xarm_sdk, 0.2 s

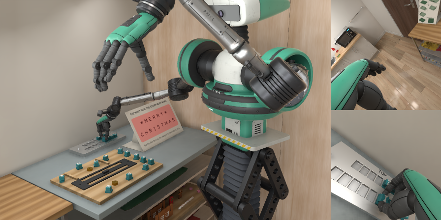R 221 -775 43, -1 2 -100, 34 -94 -2, 5, tips 15 32 124, 16 60 125, 7 45 63, -10 43 56, -22 42 51. L 562 248 575, 0 0 -100, -100 0 0, 96, tips 15 12 123, 21 -106 124, 4 -106 125, -13 -107 122, -28 -104 102. Base. Camera 875 902 728, -51 -81 -29, -84 54 -3
right.set_servo_cartesian([220.8, -775.5, 42.7, -178.7, 0.1, 20.0])
right.set_gripper_position(46)
right.move_thumb(15.0, 32.3, 124.1)
right.move_index(15.6, 59.7, 125.1)
right.move_middle(6.8, 45.2, 62.6)
right.move_ring(-10.1, 43.3, 55.9)
right.move_little(-22.0, 42.1, 51.1)
left.set_servo_cartesian([561.7, 247.7, 574.7, 179.9, -0.2, -90.0])
left.set_gripper_position(850)
left.move_thumb(15.1, 12.0, 123.1)
left.move_index(21.1, -105.7, 124.2)
left.move_middle(4.0, -106.2, 125.3)
left.move_ring(-12.5, -106.9, 121.5)
left.move_little(-28.1, -104.4, 102.2)
base.move(0.0, 0.0, 0.0)

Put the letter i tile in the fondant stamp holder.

right.set_servo_cartesian([220.4, -776.0, 38.4, -178.7, 0.1, 20.0])
right.set_gripper_position(0)
right.move_thumb(17.1, 49.1, 118.9)
right.move_index(18.6, 44.3, 119.1)
right.move_middle(6.8, 44.7, 62.9)
right.move_ring(-10.3, 42.7, 56.0)
right.move_little(-21.6, 42.2, 51.3)
left.set_servo_cartesian([561.8, 248.1, 574.6, 179.9, -0.2, -90.0])
